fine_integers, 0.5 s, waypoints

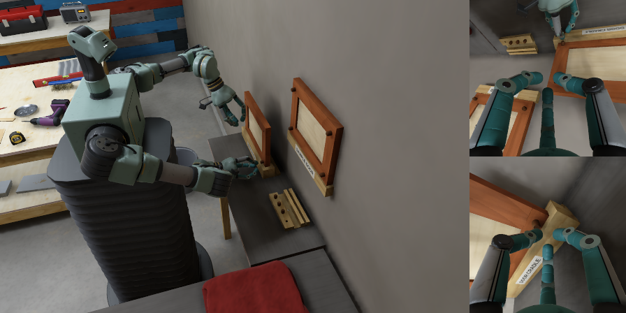R 515 106 848, 96 17 -20, -20 -3 -98, 19, tips 0 -17 146, 15 8 147, -15 9 147. L 455 116 1089, 43 -25 -87, -35 84 -41, 19, tips 0 18 147, 15 -8 147, -15 -9 146. Base. Camera 366 -965 1841, 5 76 -65, 99 -11 -5
51547,10623,84838,-14449,12193,-9891,1883,0,-1723,14639,1518,847,14657,-1506,918,14672,45468,11563,108926,-6293,26507,-4971,1895,0,1793,14667,1478,-846,14683,-1508,-878,14641,0,0,0

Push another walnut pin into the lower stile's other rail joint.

49358,10146,84908,-14354,12292,-9815,1897,0,-1823,14639,1504,876,14651,-1561,946,14642,45483,11570,108926,-6289,26507,-4958,1928,0,1782,14615,1514,-857,14697,-1526,-881,14661,4,-14,-1
